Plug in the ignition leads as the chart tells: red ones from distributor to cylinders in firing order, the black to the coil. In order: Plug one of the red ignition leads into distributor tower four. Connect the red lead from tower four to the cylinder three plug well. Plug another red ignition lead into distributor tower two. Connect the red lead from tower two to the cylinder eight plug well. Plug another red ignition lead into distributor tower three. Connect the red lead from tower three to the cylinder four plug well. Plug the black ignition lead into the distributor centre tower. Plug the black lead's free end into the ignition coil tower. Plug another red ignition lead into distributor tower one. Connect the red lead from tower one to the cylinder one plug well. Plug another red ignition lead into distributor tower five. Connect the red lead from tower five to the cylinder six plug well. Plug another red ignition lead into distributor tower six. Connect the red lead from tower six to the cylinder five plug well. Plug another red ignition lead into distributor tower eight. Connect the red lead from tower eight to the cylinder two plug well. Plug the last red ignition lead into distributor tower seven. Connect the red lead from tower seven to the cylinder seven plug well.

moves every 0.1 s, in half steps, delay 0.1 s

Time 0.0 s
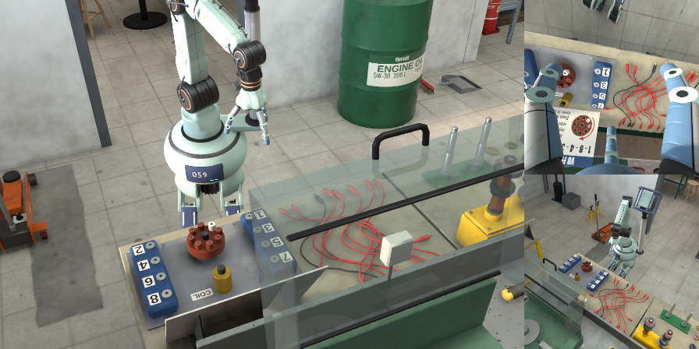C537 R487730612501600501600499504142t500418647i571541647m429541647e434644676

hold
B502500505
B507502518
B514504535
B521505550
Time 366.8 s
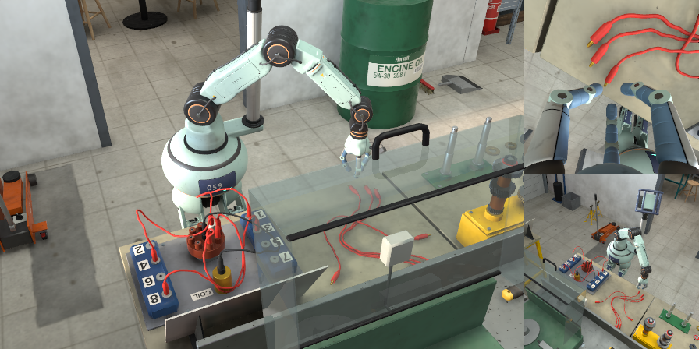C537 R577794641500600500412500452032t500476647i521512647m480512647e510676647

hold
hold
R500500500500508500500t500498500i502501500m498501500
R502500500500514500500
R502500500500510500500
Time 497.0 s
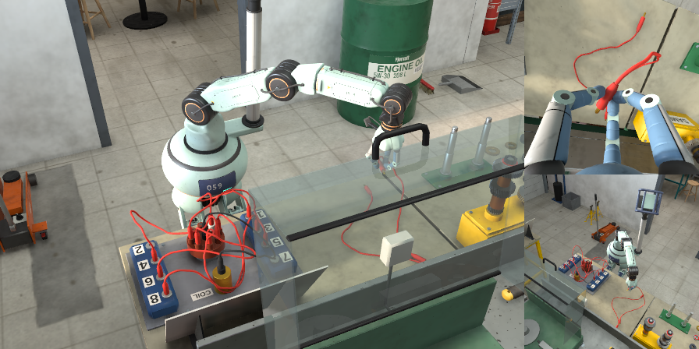C537 R589752592499599514600500508008t500482645i505507642m494507641e514695624

R487460471506552500500
R487456469506554498500
R487450471510552496500
R485442469514550493500
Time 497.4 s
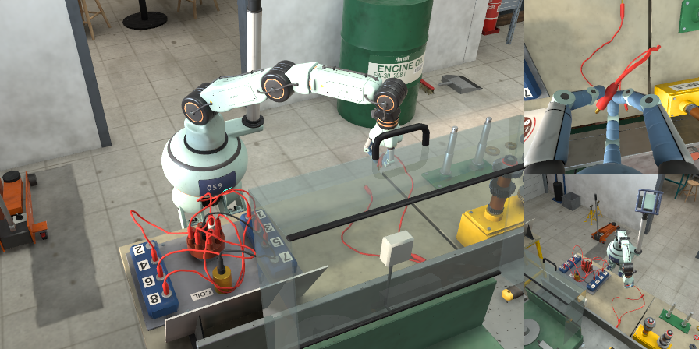C537 R587742585506598517595500468008t500482645i505507642m494507641e510693621

R485434469520548491500
R485428469523546485500
R483422469525542481500
R483414471525540477500
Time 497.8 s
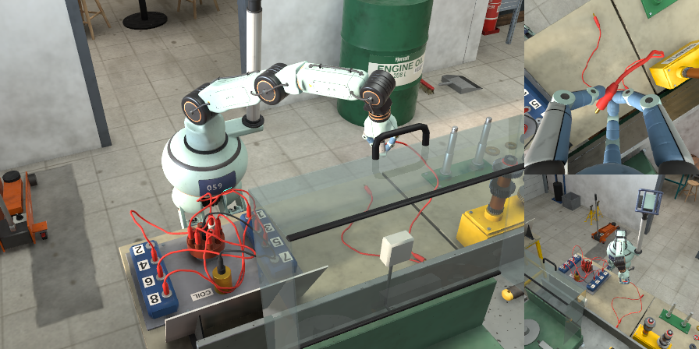C537 R584727579523594527577500436008t500482645i505507642m494507641e505692615

R483414473525538473500
R483414475523538471500
R483414475521538469500
R483414475518538467500
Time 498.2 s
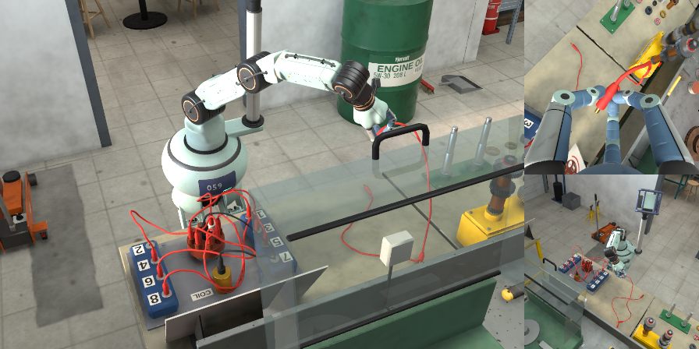C537 R581707573550581532555500416008t500482645i505507642m494507641e493681612

R483414475514540465500
R483416477512538465500
R483414479510538463500
R485416479508538464500
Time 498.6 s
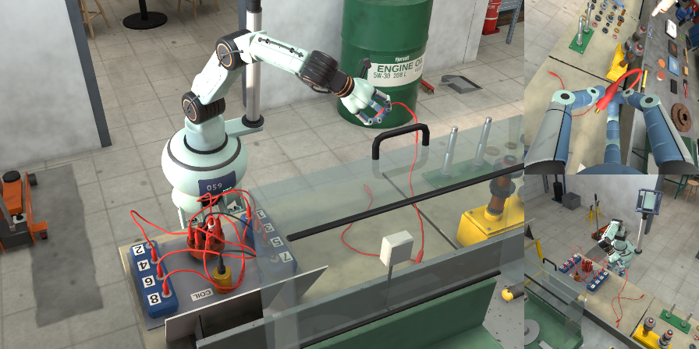C537 R578688567576561522528500404008t500482645i505507642m494507641e478666619

R487422483504536466500
R489432484501532470500
R491448488501524478500
R494462492499516484500
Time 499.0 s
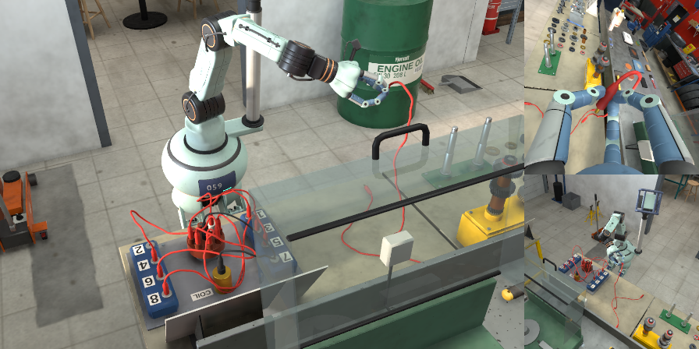C537 R575671563592540502502500400008t500482645i505507642m494507641e467655629

R498480494500510490500
hold
hold
hold
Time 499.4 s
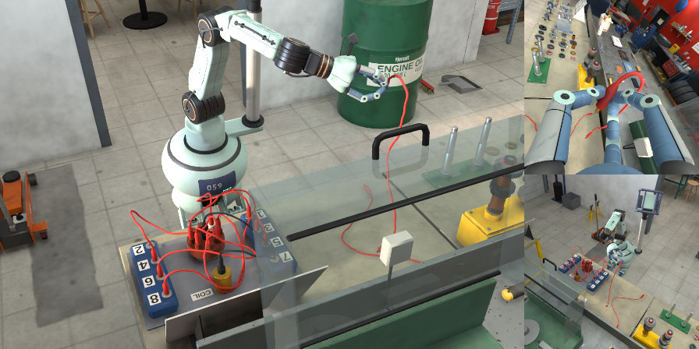C537 R575667561594534496496500400008t500482645i505507642m494507641e464653633

hold
hold
hold
hold
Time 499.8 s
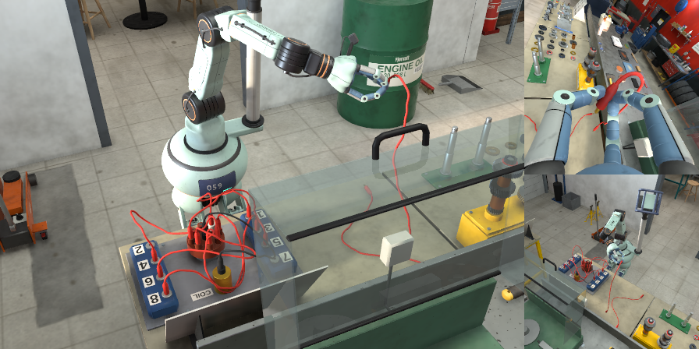C537 R575667561594534496496500400008t500482645i505507642m494507641e464653633

hold
hold
hold
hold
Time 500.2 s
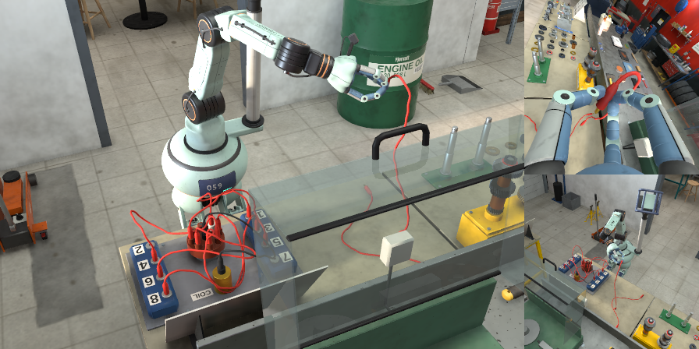C537 R575667561594534496496500400008t500482645i505507642m494507641e464653633

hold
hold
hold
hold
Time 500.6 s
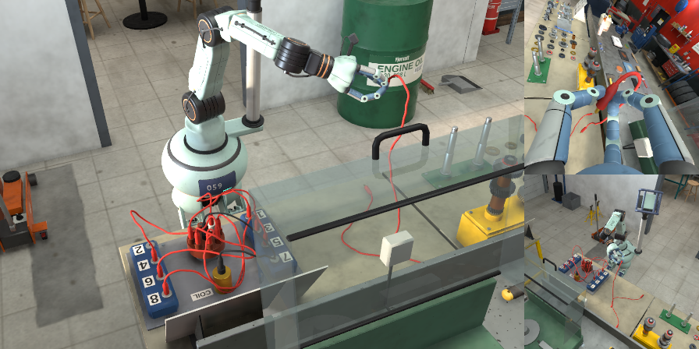C537 R575667561594534496496500400008t500482645i505507642m494507641e464653633

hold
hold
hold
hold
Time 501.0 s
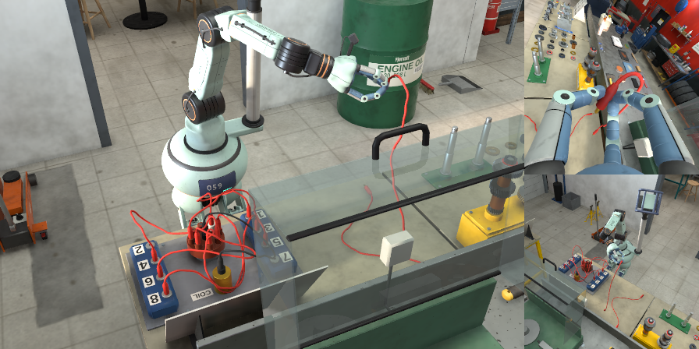C537 R575667561594534496496500400008t500482645i505507642m494507641e464653633

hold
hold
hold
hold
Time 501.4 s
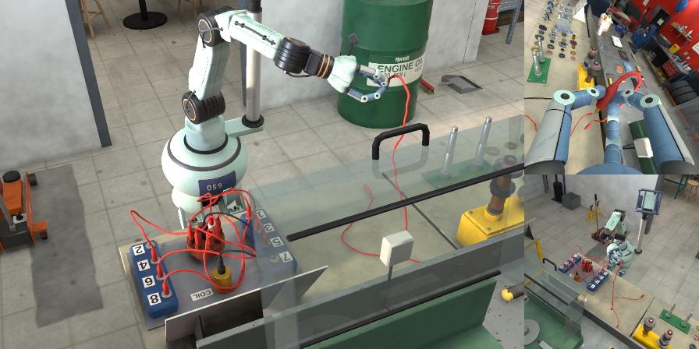C537 R575667561594534496496500400008t500482645i505507642m494507641e464653633

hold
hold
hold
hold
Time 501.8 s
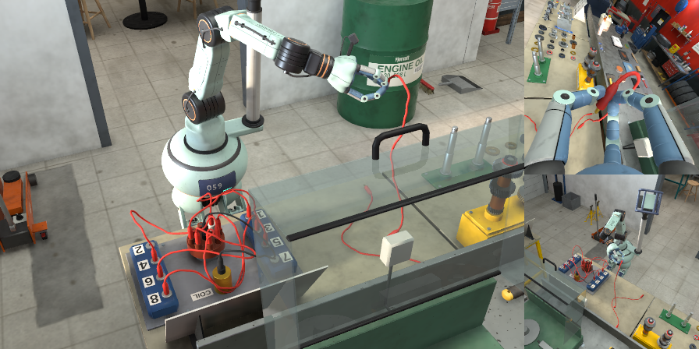C537 R575667561594534496496500400008t500482645i505507642m494507641e464653633

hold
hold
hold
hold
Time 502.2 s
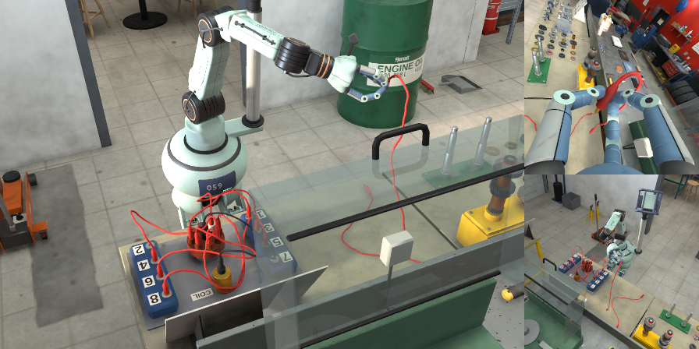C537 R575667561594534496496500400008t500482645i505507642m494507641e464653633

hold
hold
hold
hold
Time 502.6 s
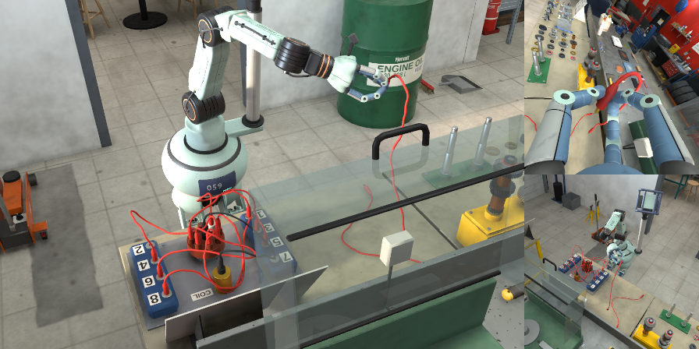C537 R575667561594534496496500400008t500482645i505507642m494507641e464653633

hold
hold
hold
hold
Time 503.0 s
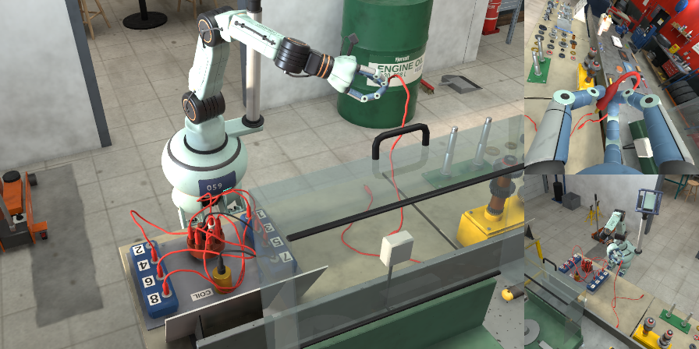C537 R575667561594534496496500400008t500482645i505507642m494507641e464653633

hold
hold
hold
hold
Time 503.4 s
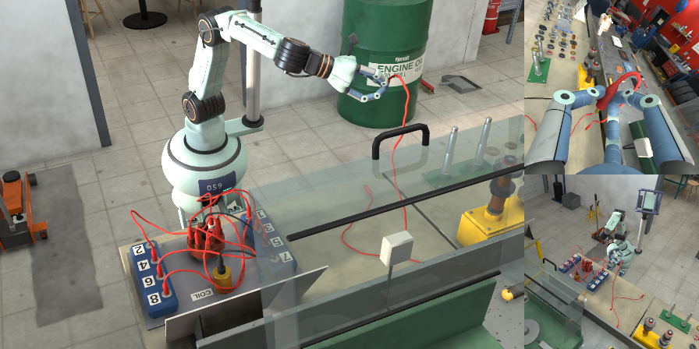C537 R575667561594534496496500400008t500482645i505507642m494507641e464653633

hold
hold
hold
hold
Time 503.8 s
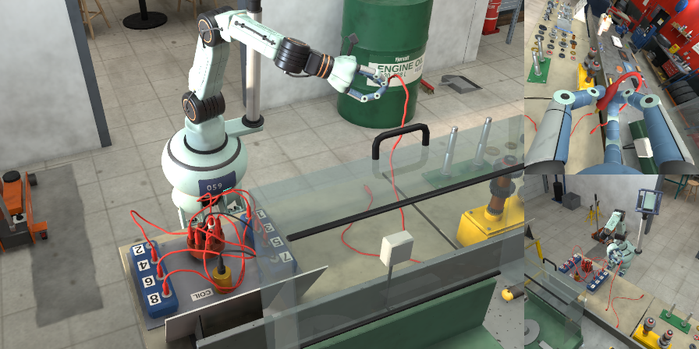C537 R575667561594534496496500400008t500482645i505507642m494507641e464653633

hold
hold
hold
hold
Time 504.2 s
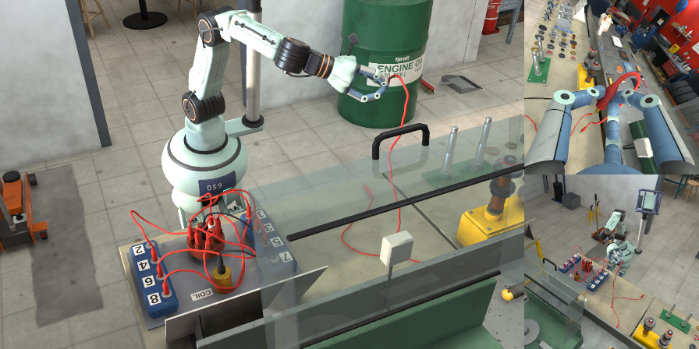C537 R575667561594534496496500400008t500482645i505507642m494507641e464653633

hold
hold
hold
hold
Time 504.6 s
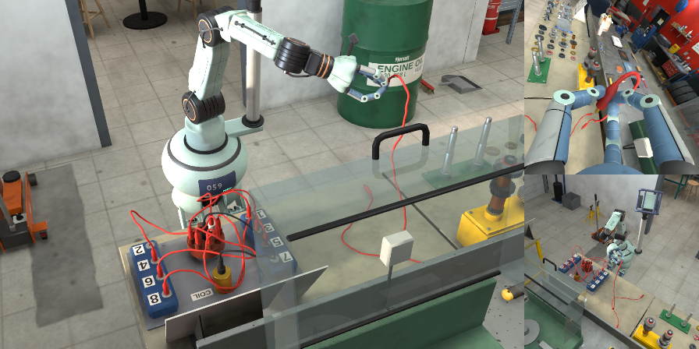C537 R575667561594534496496500400008t500482645i505507642m494507641e464653633

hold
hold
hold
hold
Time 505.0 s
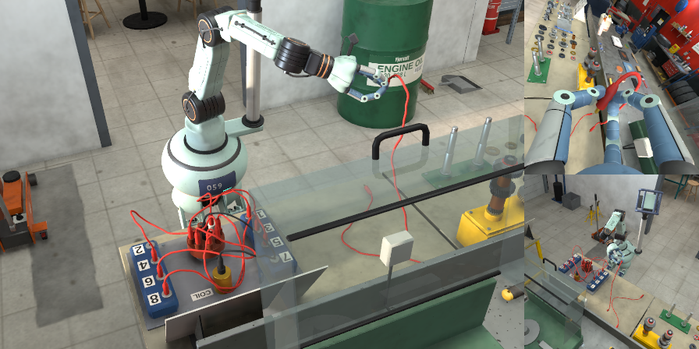C537 R575667561594534496496500400008t500482645i505507642m494507641e464653633

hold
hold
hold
R475498519498494500500
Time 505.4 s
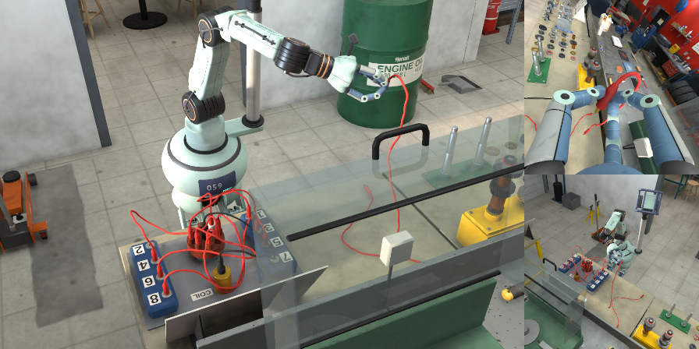C537 R575667561594534496496500400008t500482645i505507642m494507641e464653633

R448500536498488500500
R436500543500486500500
R438500543502486500500
R442500541502486500500
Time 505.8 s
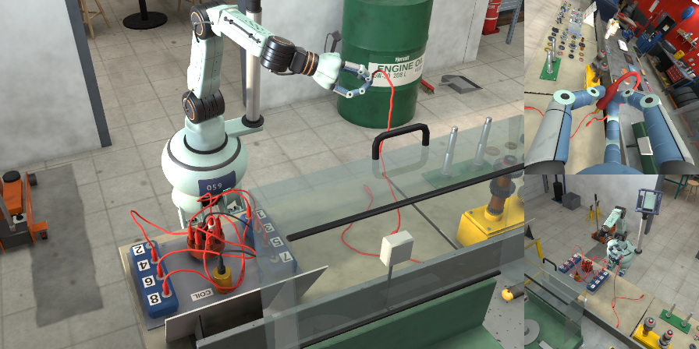C537 R564667569594534504504500400008t500482645i505507642m494507641e458650638

R442500543500486502500
R440500543500486502500
R440500543500486502500
R440502541500486500500
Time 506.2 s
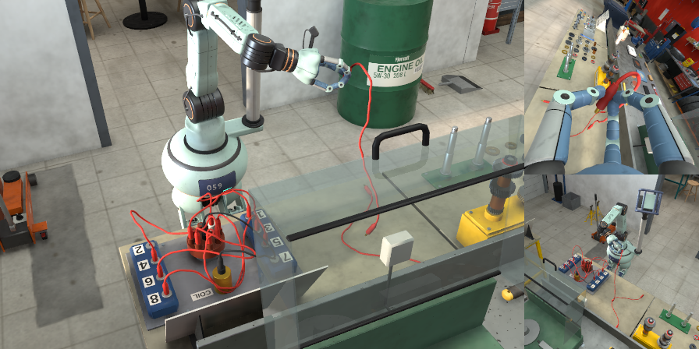C537 R551667579593534513514500401008t500482645i505507642m494507641e452647646

R442502541500486500500
R442500543500486502500
R440500543502486502500
R440500543502486502500
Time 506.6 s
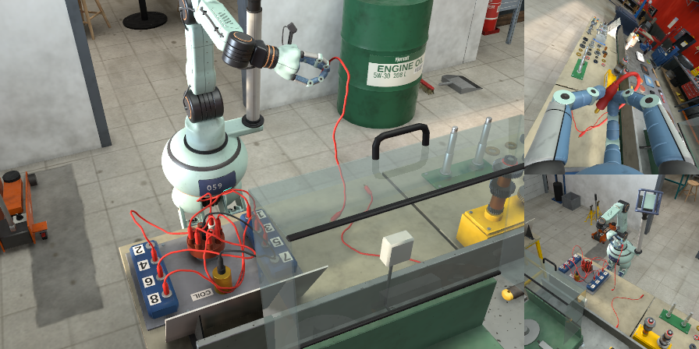C537 R538667588591534522523499403008t500482645i505507642m494507641e447645654

R444504539500488502500
R463524522498492506500
R480548503496498510500
R486578493495504518500
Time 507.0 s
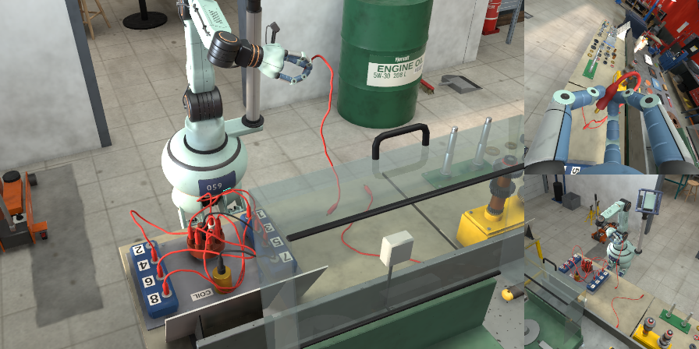C537 R527671595589536528530499405008t500482645i505507642m494507641e445644660

R482600493495508522500
R476604493495508522500
R470606491493510522500
R457600488495512520500
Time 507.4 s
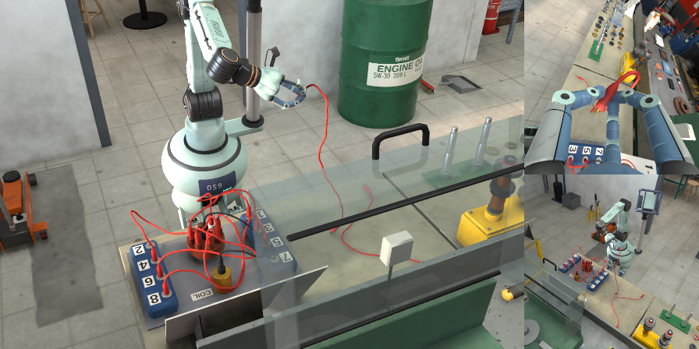C537 R523693593584550521524500403008t500482645i505507642m494507641e445644661

R443594485497516516500
R427582481498520510500
R415568482498522504500
R405558480500524498500
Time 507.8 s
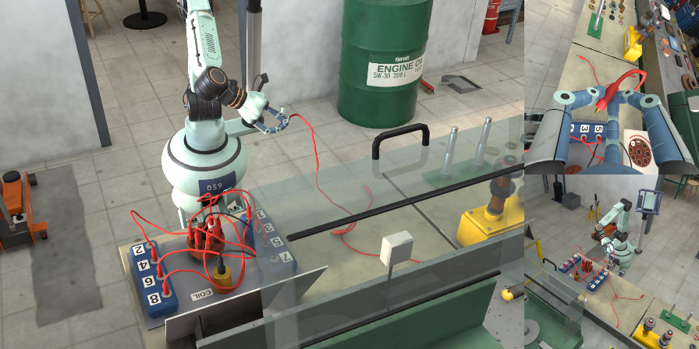C537 R509713589581558509511500401008t500482645i505507642m494507641e445644663

R397548479500524496500
R395542477500526494500
R395540477500526492500
R395540477500526492500
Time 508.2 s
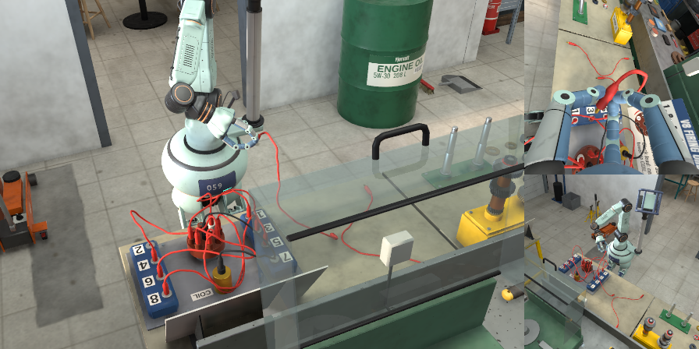C537 R486723584584554493492500400008t500482645i505507642m494507641e447644662

R397540477500526492500
R399544477498526492500
R401550477498526490500
R407562478498524490500
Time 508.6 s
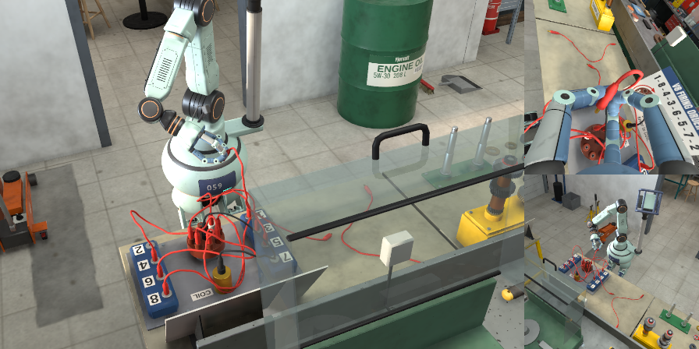C537 R464733578584548476472500404008t500482645i505507642m494507641e445645652

R415574482496524490500
R429586485493524488500
R443598489493522488500
R456606492495518488500
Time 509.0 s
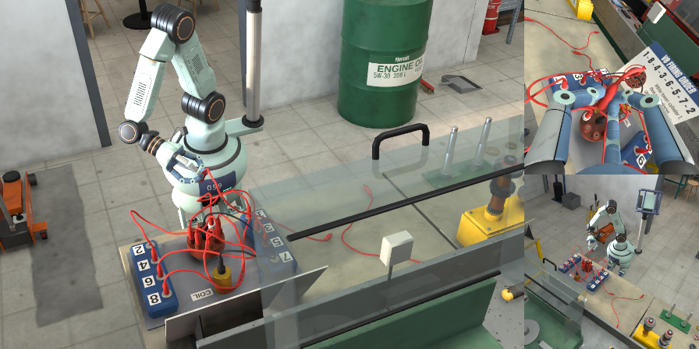C537 R446750574582539459456500410008t500482645i505507642m494507641e430651634

R466608494493516488500
R482602493491512488500
R500590490493508488500
R517560485496504492500
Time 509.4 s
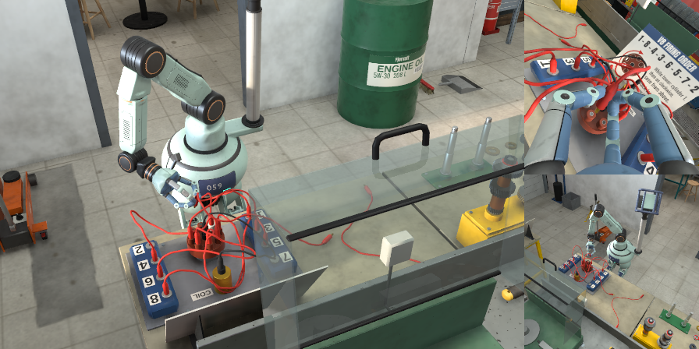C537 R440773572581529449447500415008t500482645i505507642m494507641e409667614

R529528483
R522510489
hold
R498498500500500500500
